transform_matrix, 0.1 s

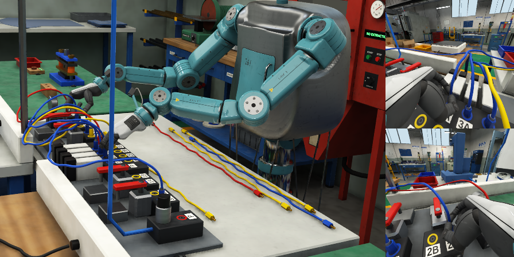R 633 -357 83, 38 53 -76, 83 -56 1, 0, tips 19 37 105, 19 53 107, 7 44 71. L 660 26 84, 46 -45 -76, -71 -71 -1, 0, tips 18 -35 107, 19 -54 109, 6 -44 70. Base. Camera 1204 1595 633, -45 -85 -28, -89 46 6
right matrix: 0.421 0.825 0.377 0.633 0.629 -0.565 0.534 -0.357 0.654 0.013 -0.757 0.083; gripper: 0.000; thumb: 0.019 0.037 0.105; index: 0.019 0.053 0.107; middle: 0.007 0.044 0.071
left matrix: 0.535 -0.706 0.463 0.660 -0.543 -0.708 -0.452 0.026 0.647 -0.009 -0.762 0.084; gripper: 0.000; thumb: 0.018 -0.035 0.107; index: 0.019 -0.054 0.109; middle: 0.006 -0.044 0.070
base: 0.000 0.000 0.000

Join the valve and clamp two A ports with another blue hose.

right matrix: 0.426 0.825 0.371 0.632 0.631 -0.565 0.532 -0.357 0.649 0.008 -0.761 0.071; thumb: 0.021 0.057 0.092; index: 0.024 0.033 0.092; middle: 0.007 0.044 0.068
left matrix: 0.540 -0.705 0.459 0.659 -0.544 -0.709 -0.449 0.028 0.642 -0.007 -0.767 0.071; gripper: 0.001; thumb: 0.021 -0.062 0.088; index: 0.025 -0.030 0.089; middle: 0.006 -0.044 0.067
